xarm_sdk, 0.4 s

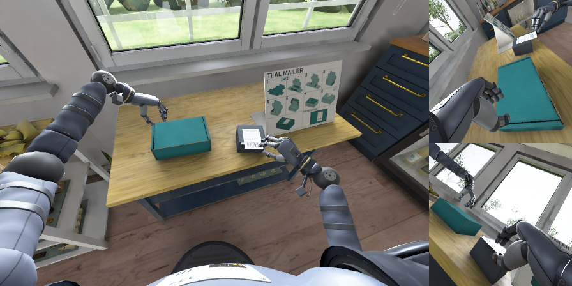R 483 -246 838, 63 48 -61, 49 37 79, 21, tips 15 29 124, 24 65 126, 6 66 125, -10 40 66, -21 39 59. L 647 184 882, -11 -10 -99, -42 91 -4, 37, tips 15 -21 124, 21 -72 126, 4 -72 125, -12 -73 122, -28 -75 109. Base. Head -6 50. Camera 127 -8 1333, 63 -7 -77, -10 -99 0
right.set_servo_cartesian([483.0, -246.3, 837.9, 127.9, -0.3, 127.3])
right.set_gripper_position(189)
right.move_thumb(15.2, 28.9, 124.3)
right.move_index(23.7, 64.6, 125.7)
right.move_middle(6.3, 65.8, 125.1)
right.move_ring(-10.2, 39.8, 65.6)
right.move_little(-21.4, 38.9, 59.5)
left.set_servo_cartesian([647.2, 184.1, 881.8, -177.5, -8.0, -155.3])
left.set_gripper_position(324)
left.move_thumb(15.1, -20.8, 124.0)
left.move_index(21.0, -72.3, 125.6)
left.move_middle(3.9, -72.4, 125.4)
left.move_ring(-12.3, -72.9, 122.0)
left.move_little(-27.6, -75.2, 109.0)
base.move(0.0, 0.0, 0.0)
head.move(-5.9, 50.4)

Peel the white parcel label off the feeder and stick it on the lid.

right.set_servo_cartesian([502.5, -231.5, 831.9, 128.3, 0.0, 126.8])
right.set_gripper_position(81)
right.move_thumb(15.2, 34.8, 124.4)
right.move_index(23.8, 55.4, 125.0)
right.move_middle(6.3, 59.0, 125.3)
right.move_ring(-10.2, 39.9, 66.5)
right.move_little(-21.4, 39.5, 59.4)
left.set_servo_cartesian([647.1, 184.2, 881.8, -177.5, -8.0, -155.3])
left.set_gripper_position(329)
left.move_thumb(15.3, -20.6, 124.0)
left.move_index(21.0, -72.3, 125.2)
left.move_middle(3.9, -72.6, 125.4)
left.move_ring(-12.3, -72.6, 122.0)
left.move_little(-27.4, -75.0, 109.0)
base.move(0.2, 0.0, 0.0)
